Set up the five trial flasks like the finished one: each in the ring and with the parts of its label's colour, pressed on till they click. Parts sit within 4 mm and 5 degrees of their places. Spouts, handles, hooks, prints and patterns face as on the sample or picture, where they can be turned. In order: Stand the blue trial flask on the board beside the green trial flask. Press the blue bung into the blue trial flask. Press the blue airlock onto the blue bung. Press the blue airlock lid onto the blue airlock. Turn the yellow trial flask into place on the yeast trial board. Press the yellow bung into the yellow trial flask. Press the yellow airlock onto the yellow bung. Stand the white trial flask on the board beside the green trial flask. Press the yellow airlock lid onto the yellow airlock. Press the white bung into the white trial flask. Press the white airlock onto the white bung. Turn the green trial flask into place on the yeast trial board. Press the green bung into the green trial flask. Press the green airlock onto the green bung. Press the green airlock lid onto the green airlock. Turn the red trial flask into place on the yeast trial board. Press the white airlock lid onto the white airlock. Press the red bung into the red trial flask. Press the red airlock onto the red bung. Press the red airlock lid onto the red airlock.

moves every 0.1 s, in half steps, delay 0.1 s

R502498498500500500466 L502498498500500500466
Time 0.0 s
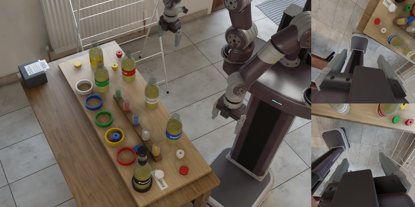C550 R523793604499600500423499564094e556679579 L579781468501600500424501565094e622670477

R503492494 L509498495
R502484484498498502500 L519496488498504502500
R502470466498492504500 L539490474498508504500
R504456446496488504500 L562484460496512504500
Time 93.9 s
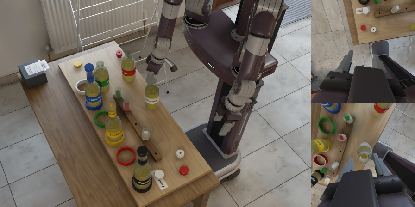C550 R505808551483598506542502591060e530688573 L572784467480598498482499598060e596670507

hold
hold
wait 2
R501508503
R502518504501498498500
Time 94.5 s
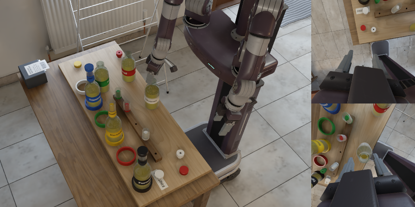C550 R505808551483598506543502590060e530688573 L572784467480598498482499598060e596670507

R502532504
R501542503
R501534503
R501520503
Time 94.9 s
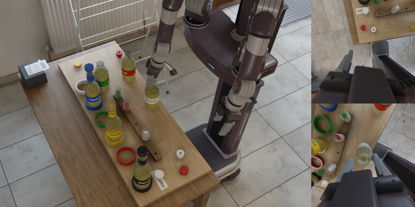C550 R506815552484599507542501591060e528693570 L572784467480598498482499598060e596670507

R501510503
R501504503
hold
hold
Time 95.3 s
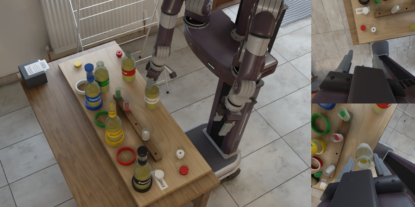C550 R506818552484599507542501591060e528696569 L572784467480598498482499598060e596670507

hold
R501500503498500499460
R501500503500500500460
R501498503500500500461
hold
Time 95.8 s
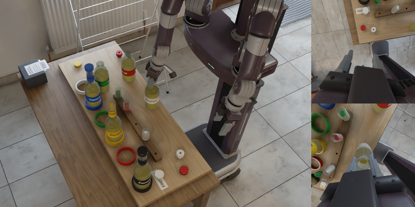C550 R506818552484599506542501591036e528696569 L572784467480598498482499598060e596670507

hold
hold
R501484503500498500500
R501464503500496500500
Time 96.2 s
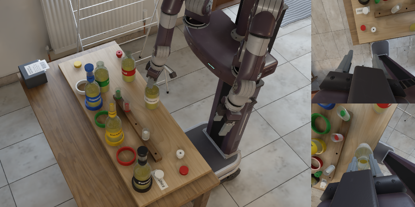C550 R506818552484599506542501591037e527696569 L572784467480598498482499598060e596670507

R499436502499492502500
R498408503499486502500
R497392505499480502500
R494388510499478502500
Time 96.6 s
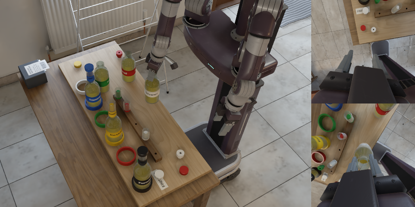C550 R505803552485599505534501594037e530686574 L572784467480598498482499598060e597670507

R489388514498482503500
R485390521498486503500
R480394533499490502500
R472402546
